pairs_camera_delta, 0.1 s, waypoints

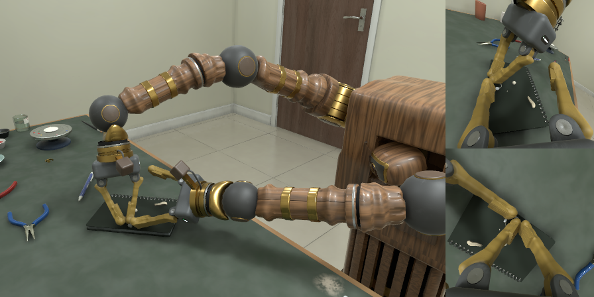R -198 139 723, 11 99 13, -97 14 -19, 0. L -156 97 735, -91 1 42, 21 -86 47, 100. Camera 445, 0 -91 -40

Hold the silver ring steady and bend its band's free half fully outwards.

R: position x=+0 y=+10 z=+2 rotation rx=+0.5 ry=+0.4 rz=-0.4 | L: position x=+3 y=-3 z=+7 rotation rx=+0.6 ry=+0.5 rz=+0.0
